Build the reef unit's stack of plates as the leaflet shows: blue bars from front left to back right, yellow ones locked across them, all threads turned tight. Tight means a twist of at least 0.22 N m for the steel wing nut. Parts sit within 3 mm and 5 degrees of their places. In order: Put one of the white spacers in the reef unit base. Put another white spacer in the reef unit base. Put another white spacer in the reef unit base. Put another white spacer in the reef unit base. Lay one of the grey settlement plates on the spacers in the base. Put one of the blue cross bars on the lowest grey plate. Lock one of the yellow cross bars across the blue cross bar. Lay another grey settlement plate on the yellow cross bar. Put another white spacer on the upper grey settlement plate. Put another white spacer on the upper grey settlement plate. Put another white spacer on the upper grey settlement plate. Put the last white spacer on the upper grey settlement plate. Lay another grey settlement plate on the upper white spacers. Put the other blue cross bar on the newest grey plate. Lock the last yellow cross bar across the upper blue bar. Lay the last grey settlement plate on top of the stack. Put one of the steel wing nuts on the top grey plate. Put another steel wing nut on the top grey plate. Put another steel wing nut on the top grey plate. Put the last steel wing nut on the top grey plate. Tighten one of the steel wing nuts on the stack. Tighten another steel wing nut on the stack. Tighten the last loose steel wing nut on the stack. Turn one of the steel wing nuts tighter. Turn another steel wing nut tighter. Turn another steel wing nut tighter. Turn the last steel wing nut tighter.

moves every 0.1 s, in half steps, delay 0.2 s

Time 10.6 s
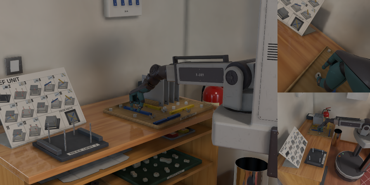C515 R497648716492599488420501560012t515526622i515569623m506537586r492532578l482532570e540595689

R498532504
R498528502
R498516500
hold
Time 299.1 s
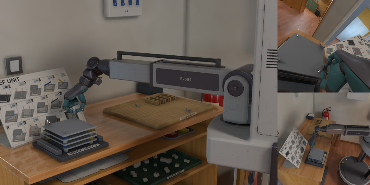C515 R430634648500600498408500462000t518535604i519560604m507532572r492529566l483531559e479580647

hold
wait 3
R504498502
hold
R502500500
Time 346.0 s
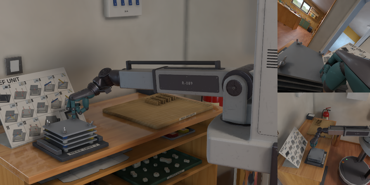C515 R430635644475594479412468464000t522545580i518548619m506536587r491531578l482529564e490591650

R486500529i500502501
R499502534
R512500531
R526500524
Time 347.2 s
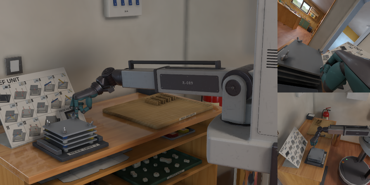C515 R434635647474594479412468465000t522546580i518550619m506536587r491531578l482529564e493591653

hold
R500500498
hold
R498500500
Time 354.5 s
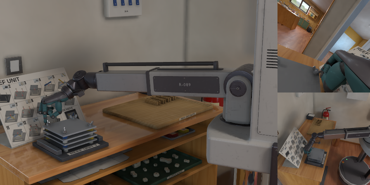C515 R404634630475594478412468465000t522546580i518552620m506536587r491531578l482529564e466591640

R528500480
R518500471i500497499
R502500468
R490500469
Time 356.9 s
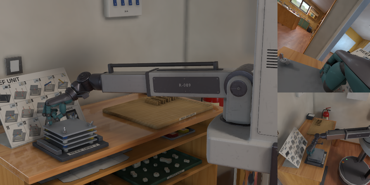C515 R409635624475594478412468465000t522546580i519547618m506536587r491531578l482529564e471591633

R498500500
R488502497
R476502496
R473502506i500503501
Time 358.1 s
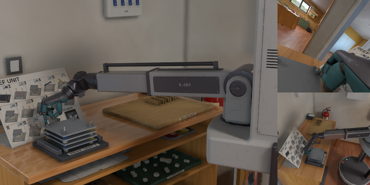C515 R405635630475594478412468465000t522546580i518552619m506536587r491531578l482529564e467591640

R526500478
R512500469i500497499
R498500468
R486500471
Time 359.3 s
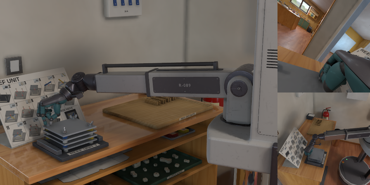C515 R403635625475594478412468465000t522546580i519547617m506536587r491531578l482529564e465591635

R531500518
R534500507
R533500494
R528500480
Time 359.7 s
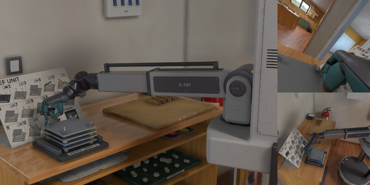C515 R406635631474594478412468465000t522546580i518552619m506536587r491531578l482529564e468591640

R518500471i500497499
R502500468
R490500469
R480500476
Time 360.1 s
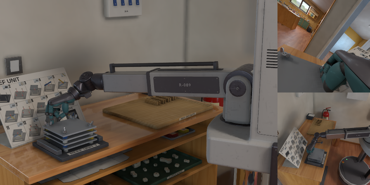C515 R411635628474594479412468465000t522546580i518551619m506536587r491531578l482529564e473591637

R471500484
R470500498
R473500510i499506502
R481500511
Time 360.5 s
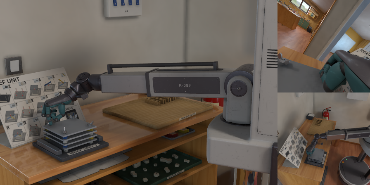C515 R408635623475594478412468465000t522546580i519542615m506536587r491531578l482529564e470591633

hold
R493500510i498511506
R493500510502500500500
Ri499507504
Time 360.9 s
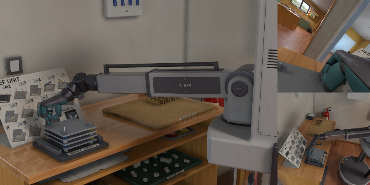C515 R405635623475594478412468465000t522545580i520536611m506536587r491531578l482529564e466592634

R495500510
R498498506
R502494502i499507504
R504476500
R511456493i500503502
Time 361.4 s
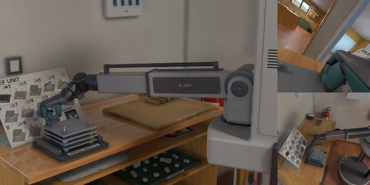C515 R405635623475594479412468465000t522545580i520536611m506536587r491531578l482529564e467592633

R535462466
R560478442
R573490431
R571500435
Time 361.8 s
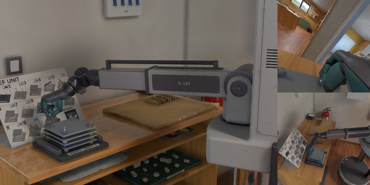C515 R408629620475594479412468465000t522546580i520541614m506536587r491531578l482529564e470586630

R554510452
R536512469
R519508485
hold
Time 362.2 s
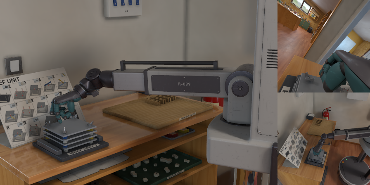C515 R422628607474594479412468465000t522546580i520540614m506536587r491531578l482529564e485586618

R502500500
R502500500
R502502500
R500512500
R500520498498498498500
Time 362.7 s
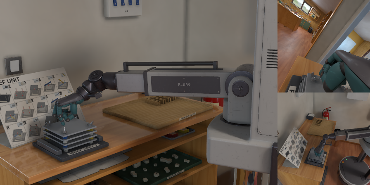C515 R424629605475594479412468465000t522546580i520540614m506536587r491531578l482529564e487586616

R500522498
R504518502500500500500
R509510513
R514506523
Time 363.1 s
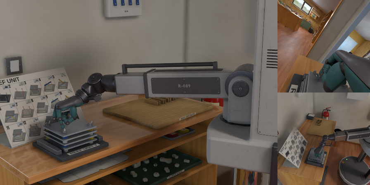C515 R424632604476594478412469464000t522546580i520540614m506536587r491531578l482529564e486589616

R522504524i499497499
R531502516
R534500501i499495497
R533500486
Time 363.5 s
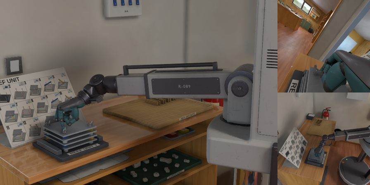C515 R426634607475594478412469464000t522546580i521546617m506536587r491531578l482529564e488590619

R524502476
R510502471
R496500470
R486500473
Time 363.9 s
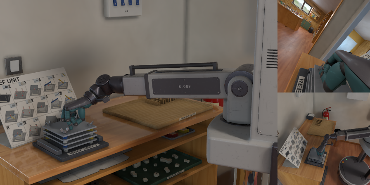C515 R432634605475594478412469464000t522546580i520541614m506536587r491531578l482529564e494591616

R477500482
R472500496
R473500508
R477500518
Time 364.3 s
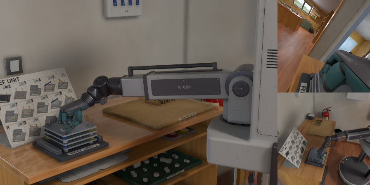C515 R429634600476595478412469464000t522546580i520541614m506536587r491531578l482529564e491591612

R488500527
R497502534
R509504535
R522506534
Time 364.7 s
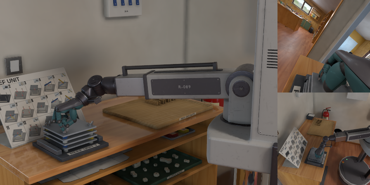C515 R424634602476595478412469464000t522546580i520540613m506536587r491531578l482529564e486590615

R531504520i500496498
R538500505
R535498489i500496498
R528500478
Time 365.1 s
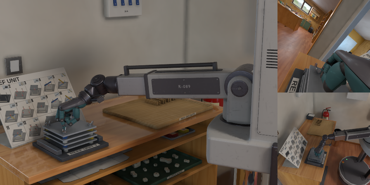C515 R426635608476594478412469464000t522546580i520545616m506536587r491531578l482529564e489591619

R514502471
R500502470
R488500473
R477500480
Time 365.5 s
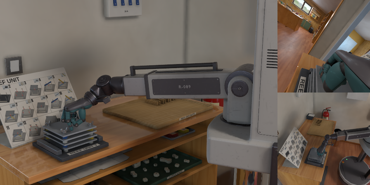C515 R432635605475594478412469464000t522546580i520541614m506536587r491531578l482529564e494591615

R473500492
R472500504
R479500516
R486500525
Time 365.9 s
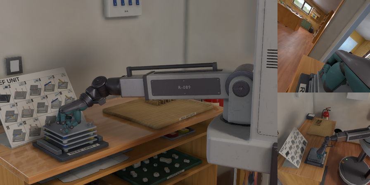C515 R428635600476595478412469464000t522546580i520541614m506536587r491531578l482529564e490591612

R498502532
R505504535i500501501
R506506527
hold
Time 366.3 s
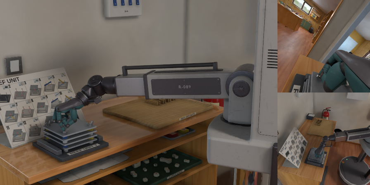C515 R424634603476594478412469464000t522546580i520540614m506536587r491531578l482529564e486591615

hold
hold
R518498507
R529500514i500497498
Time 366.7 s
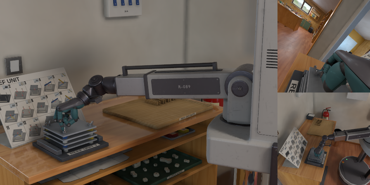C515 R425635606476594478412469464000t522546580i520544616m506536587r491531578l482529564e486591618

R533500509
R534500497
R529500482
R518502473
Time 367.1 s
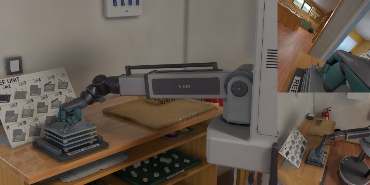C515 R429635608475594478412469464000t522546580i520544616m506536587r491531578l482529564e490591619

R504502470
R492500471
R480500478
R473500488
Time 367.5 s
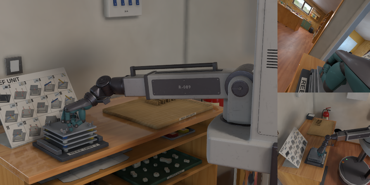C515 R432635603476594478412469464000t522546580i520542614m506536587r491531578l482529564e494591614

R472500502
R475500512
R482500523
R491502533
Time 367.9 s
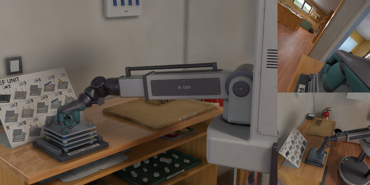C515 R427635600476595478412469464000t522546580i520542614m506536587r491531578l482529564e489591612

R503504538
R515506537
R528506526
R535502511
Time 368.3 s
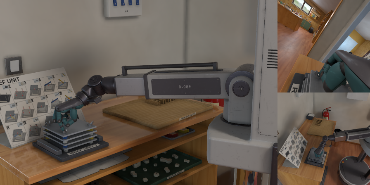C515 R424634605476595478412469464000t522546580i520543615m506536587r491531578l482529564e486591617

R536500495
R531500482
R520500473
R506500470
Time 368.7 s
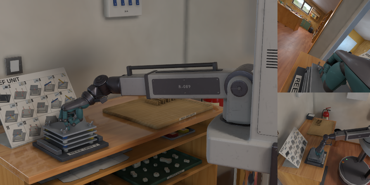C515 R430635608475594478412469464000t522546580i520543615m506536587r491531578l482529564e492591619

R494500471
R484500475
R475500486
R472500498
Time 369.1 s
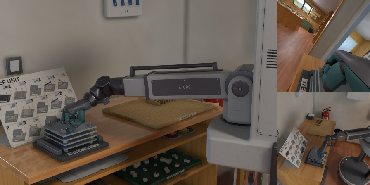C515 R432635602476595478412469464000t522546580i520542614m506536587r491531578l482529564e494591613

R473500510
R478500520
R490500531
R501504538
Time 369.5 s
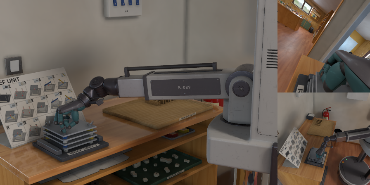C515 R426635600476595478412469464000t522546580i520541614m506536587r491531578l482529564e488591613

R513504535
R526502526
R533500511
R534500501
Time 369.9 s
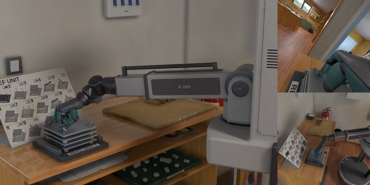C515 R425635606476594478412469464000t522546580i520546616m506536587r491531578l482529564e486591618

R524500498i500497498
hold
hold
hold
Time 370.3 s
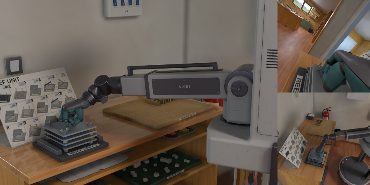C515 R430635608475594478412469464000t522546580i520544616m506536587r491531578l482529564e492591618

hold
R496498502
R492494503
R496480504
R502468502
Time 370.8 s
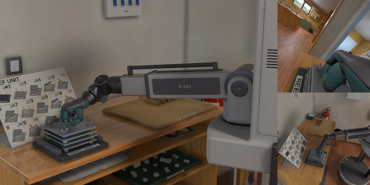C515 R430635608476594478412469464000t522546580i520542614m506536587r491531578l482529564e491591619

R502466500
R502470500
R502484500
hold
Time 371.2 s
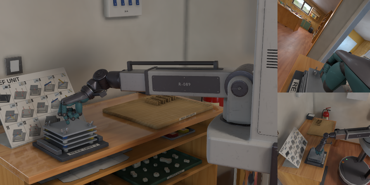C515 R429628608476595478412469464000t522546580i520542614m506536587r491531578l482529564e491586619

hold
Ri500500501
Rt499499506i500509504m500502503
Rt497489526i501528508m499512518
Rt494465540i502544507m499539534l500501502
Rt494453533i503543502m500560531l500502505
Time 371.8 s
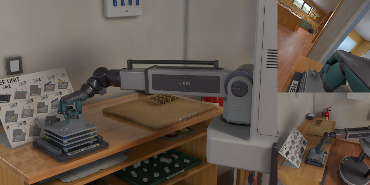C515 R429627608476595478412469464000t522546581i520544616m506537587r491531578l482529564e491585619

Rt496455516i503535496m501548517l500503505
Rt498473503m502530503l500503504
Rm501515499
hold
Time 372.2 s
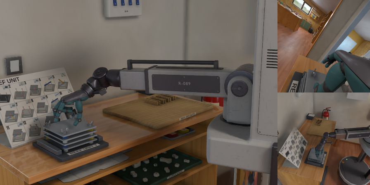C515 R429627608476594478412469464075t516503622i522594622m505591624r491531578l482531568e491585619

R504496500t500501500i501499501m500498500
R504482500504496498500t500506500i501496502m500491500
R504470500512490495500t500509500i500492502m500488500
R508480499527476486500t500510500i500491503m500489500
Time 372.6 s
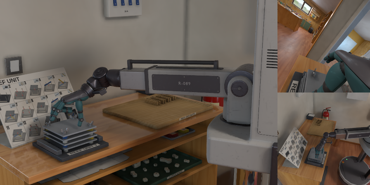C515 R429627608476594478412469464093t515491622i523603619m506604623r491531578l481532570e491584619

R512498497542462479500t500511500i500491502m500489500
R514510497552456478500t500511500i500493502m500489500
R514514495551458482500t500510500i500492501m500489500
R512514495539468487500t500508500i500491501m500489500
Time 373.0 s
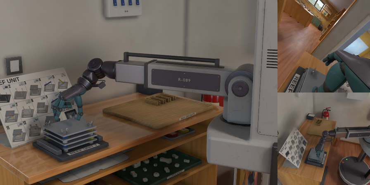C515 R431623608487599494418486445074t515503622i524593622m506589623r491531578l481532570e485575617

R510514497527480492500t500506500i500490500m500489500
R506508498514490495500t500505500i500489500
Rt500506500i500491500m500495500
Rt500507500i500491500m500496500
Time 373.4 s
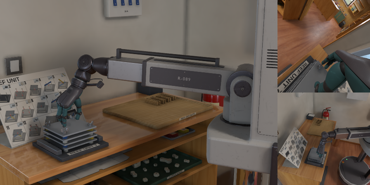C515 R433626608496597523434514426050t515514622i524583623m506575623r491531578l481532570e479571609

Rt500508500
Rt500507500i500494500
Rt500503499i500494500m500496499
Ri500498500m500499500
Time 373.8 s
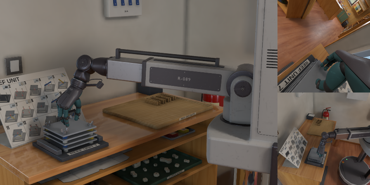C515 R433627608497597525435517426034t515521622i524571623m506569623r491531578l481532570e478571608

Rt500501500i500499500
Rt500502500i500501500m500502500
hold
hold
Ri497509500
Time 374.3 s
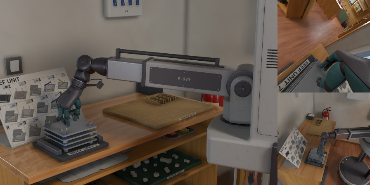C515 R433627608497597524435516426027t515526622i524567623m506568623r491531578l481532570e478571608

Ri497520500
Ri498520499
Ri499516498
Ri500509498
Ri500505499
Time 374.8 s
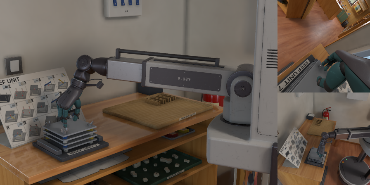C515 R433627608497597524435516426035t515526622i521585623m506568623r491531578l481532570e478571608

hold
hold
hold
hold
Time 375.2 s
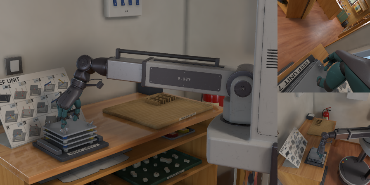C515 R433627608497597524435516426040t515527622i521594622m506568623r491531578l481532570e478571608

R502514502500500502500
R502526502500498502500
R502526502
R504520500500504500500
R506512494496528498500
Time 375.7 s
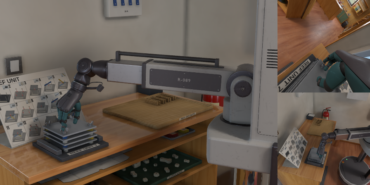C515 R433630609496597524436516425040t515527622i521594622m506568623r491531578l481532570e478574609

R509504489494554496500
R509500487492566495500
R509498487492566495500i500499500
R507500486490566497500i499497500
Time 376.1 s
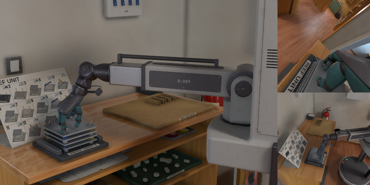C515 R435632607505598521418516445040t515527622i521594622m506568623r491531578l481532570e481576605

R505500486488566497500i498494501
R503500486488566499500i497492501
R501500488488566501500i497492501
R501500488486566501500i497491501
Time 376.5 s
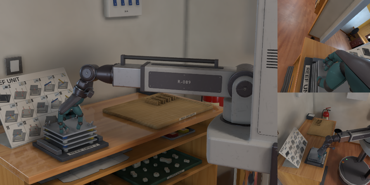C515 R436632604514598510403516484039t515527622i522592622m506568623r491531578l481532570e484576598

R501500488486566503500
R499500488488566505500i498491501
R499500488487566507500
R499500490487568507500i499494501
